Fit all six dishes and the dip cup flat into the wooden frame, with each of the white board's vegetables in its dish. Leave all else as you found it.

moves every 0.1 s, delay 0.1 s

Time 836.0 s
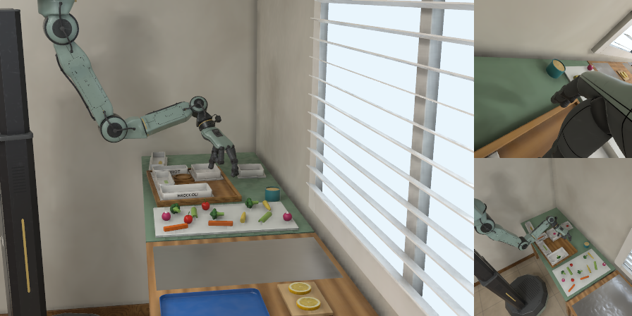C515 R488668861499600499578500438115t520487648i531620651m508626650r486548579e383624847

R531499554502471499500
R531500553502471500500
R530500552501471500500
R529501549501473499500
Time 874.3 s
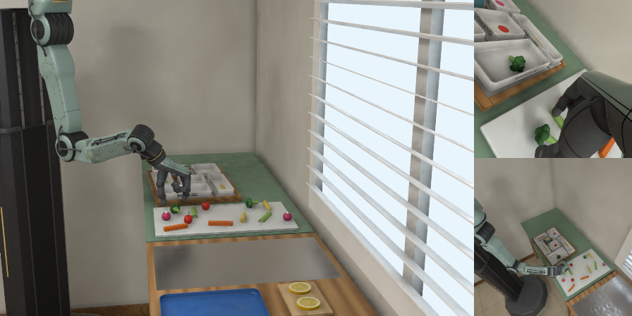C515 R446674772500600500584500554033t520520649i519591650m508552589r487549580e355633800

R500518500t500504500i501494500
R500511500t500504500i501494500
Rt500504500i501494500
Rt500504500i500494500
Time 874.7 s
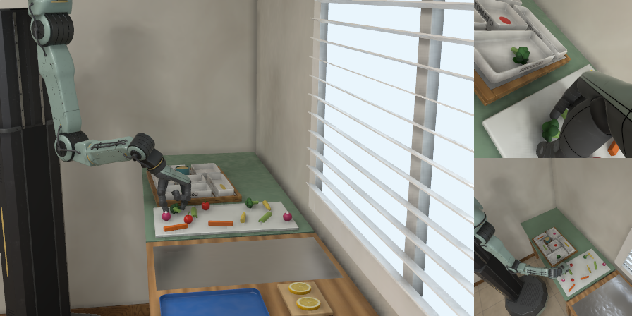C515 R446679772500600500584500554024t520525649i520584650m508552589r487549580e354633801

Rt500505500i500494500
Rt500505500i500494500
Rt500503499i500496499
Rt500505498i501494498m500500497r500500497
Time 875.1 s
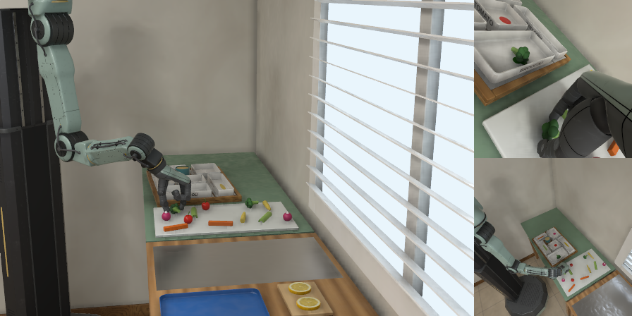C515 R446679772500600500584500554021t520527649i520581651m508552589r487549580e354633801

Rm500500496r500500496
Rt500508499i501493499
Rm500500496r500500497
R500498500m500500496r500500497
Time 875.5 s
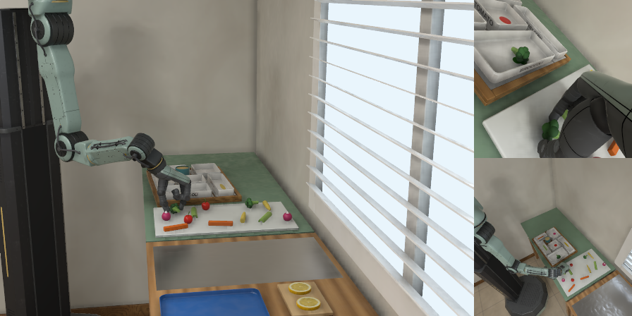C515 R446679772500600500584500554020t519528649i520580650m508552585r487549576e354633801

R500487500
R501475503500501500500m500500497r500501497
R504467517500503500500
R508465532500506500500
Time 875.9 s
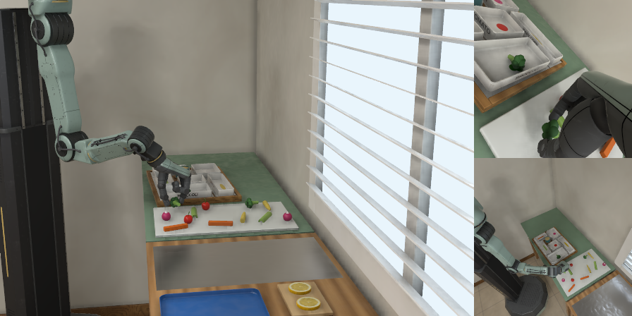C515 R447669775500600500586500552020t519528649i520580650m508552581r487550572e354633801

R511474545500508500500
R513486553500509500500
R514495556500509500500
R514500555501509500500
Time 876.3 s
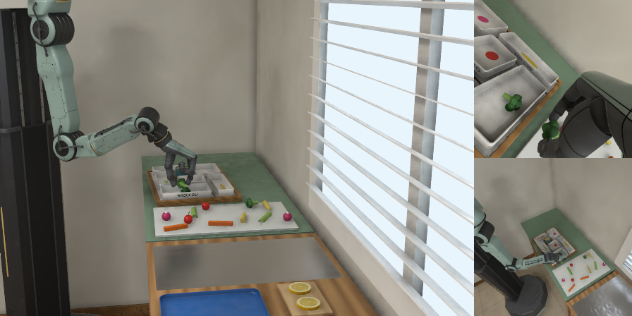C515 R452662797499600499592501540020t519528649i520580650m508552580r487550572e350634807

R514504553501509499500
R513509550501509499500
R511517543501508499500
R509525534501506499500
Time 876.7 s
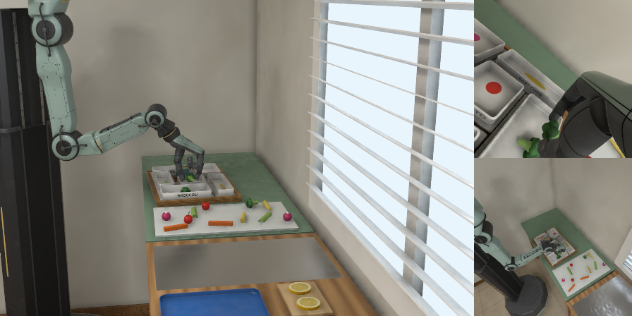C515 R457666819500600500596501527020t519528649i520580650m508552580r487550572e348634810

R505528519
R501525506500501500500
R499516500
hold
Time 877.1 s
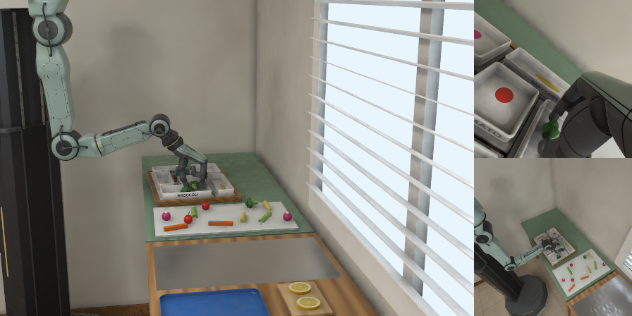C515 R458676825499600500597501524020t519528649i520580650m508552580r487550572e346634810

R500500500
hold
Rt501505499i500495499
R500501500t500502500i500498500
R500502500t500499500i500501500
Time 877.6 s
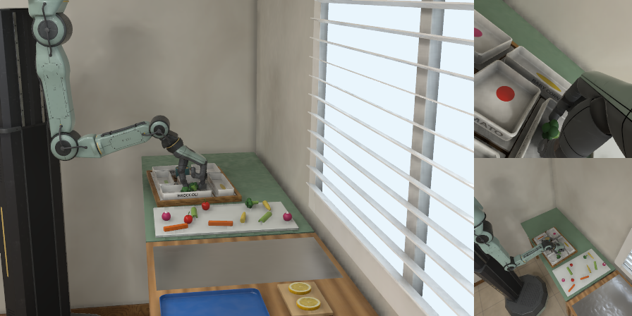C515 R458676825500600500597500524020t519528649i520580650m508552580r487550572e346634810

hold
Rt500499500i500501500
Rt500499500i500501500
R500499500t500497500i500503500
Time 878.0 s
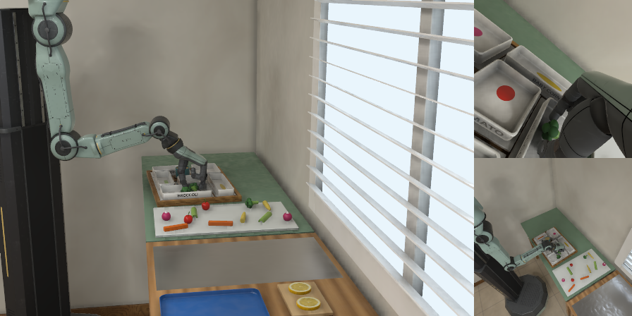C515 R458676825500600500597500524023t519526649i520582651m508552580r487550572e346634810

R500496500t500494499i499508499m500500503r500499502
R501492499t500495500m500501504r500499505
R502482495500502500500t500498500m500500507r500499506
R504474488500505500500t500501500i500501500m500500506r500500505
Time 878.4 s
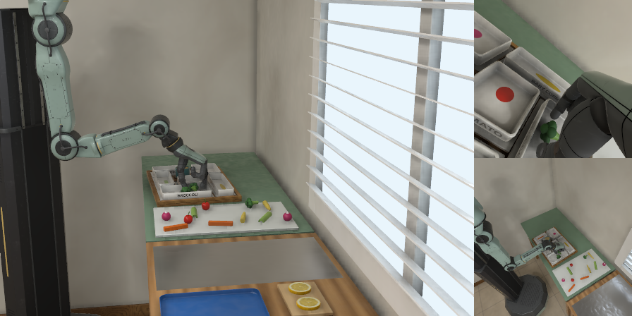C515 R459673824500600500597500523032t519521649i519590650m508553584r487549575e347634810

R509476469500512500500r500500503
R514483450500520500500m500500502r500500502
R517491441500524500500
R518498439500525500500m500500501r500500501
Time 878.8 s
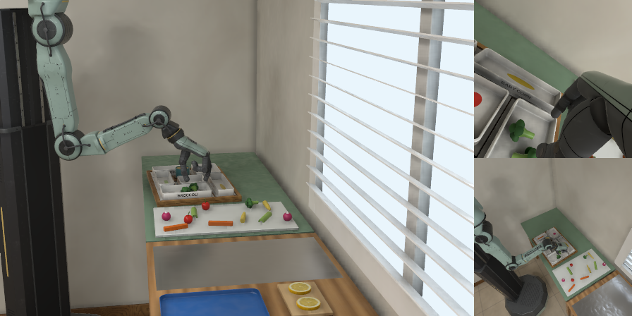C515 R464664808500600500600500501030t519522648i519590650m508552589r487548579e353634809

R517504441499524500500
R515509447499522500500
R510516464499515500500
R506519480499508500500
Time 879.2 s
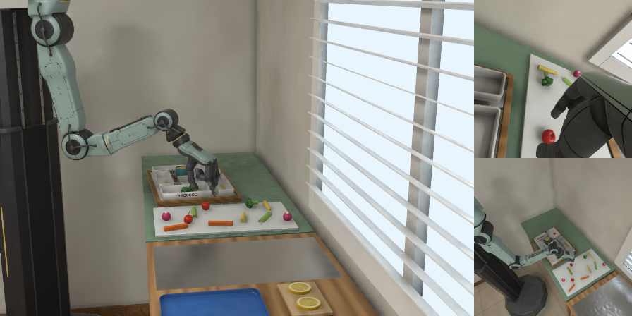C515 R471666784500600501594500467030t519522648i519590650m508552589r487549580e360632806

R502513492
R500504498
R500501500499501500500
hold
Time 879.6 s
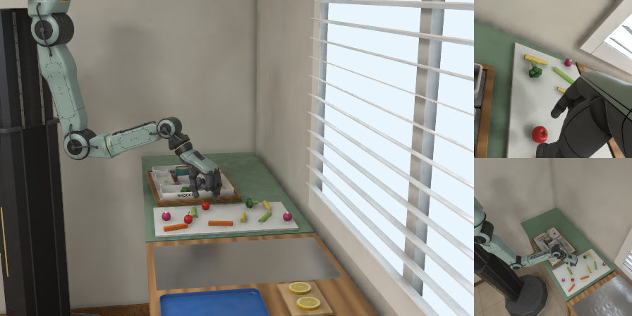C515 R472671781500600501593500463030t519522648i519590650m508552589r487549580e360632806

hold
R500508501t500501500i500498500
R500516501t500505500i500495500
R500520501
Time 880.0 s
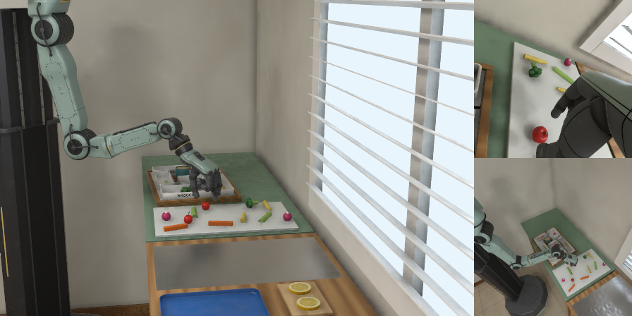C515 R472674781500600500593500462029t519522648i520589650m508552589r487549580e360632806

R500518500i500495500
R499511500t500504500i500495500
Ri500495500
Rt500504500i500495500
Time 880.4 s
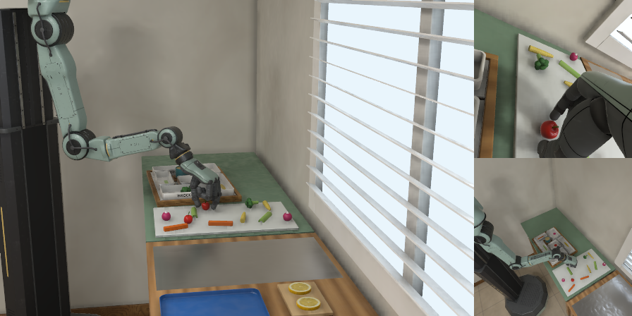C515 R472680781500600500593500462021t519528649i520583650m508552589r487549580e359633806

Rt500504500i501495500
Rt500504500i501495500
Rt500504500i501495500
Rt500500499i500499500
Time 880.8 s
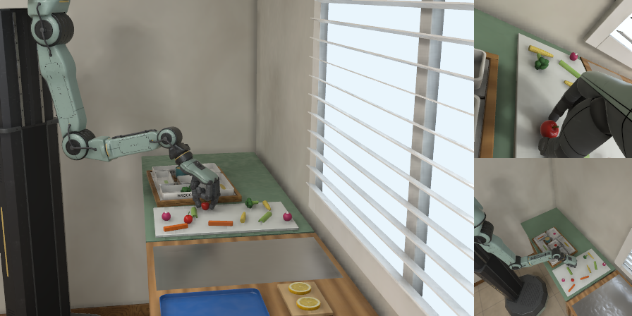C515 R472680781500600500593500462015t519532649i521578650m508552589r487549580e359633806

Rt500504499i500496499m500500499r500500499
R500498500i500495498m500500496r500500496
R500486501500499500500t500505499
R499472505500498500500m500500496r500500496
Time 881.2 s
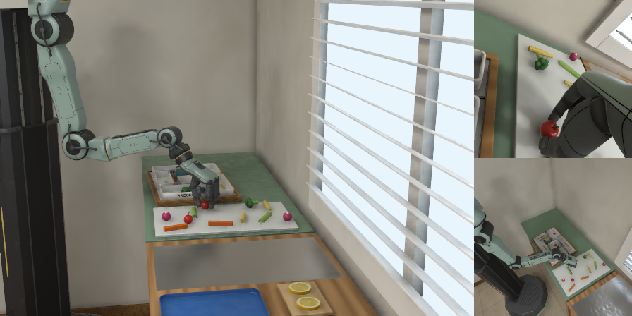C515 R472677781500600500593500463014t519532648i521576650m508552586r487549576e359633806

R495464520500495500500t501505499m500500496r500500497
R491465538500491500500m500500496r500500497
R487476552500488500500m500500496r500501497
R486488559500486500500
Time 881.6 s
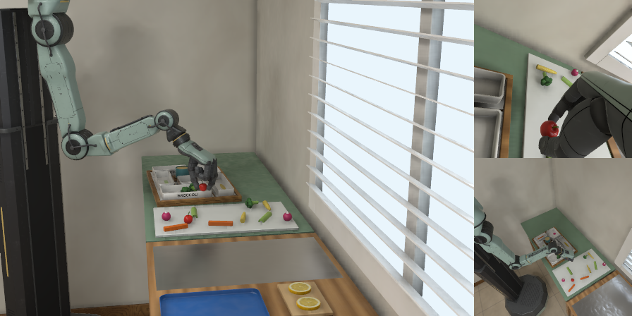C515 R468663796501600500597499474013t520532648i521576650m508553582r487549573e356633808

R485497562501485501500
R485500562501484501500
R485501561501484501500
R485501562501485500500
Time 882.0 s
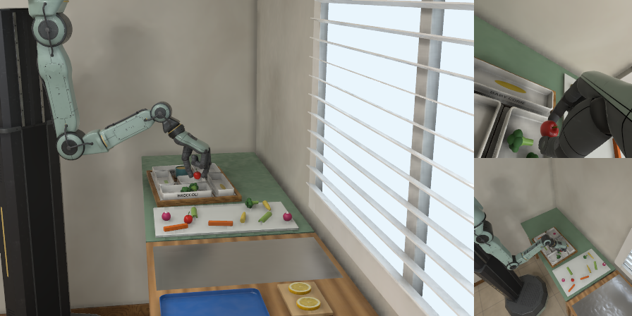C515 R461662823500600499600500497013t520532648i521576650m508553580r487550572e350634811

R485503561501485500500
R486507558501486500500
R488516551501487501500
R490525541501490501500
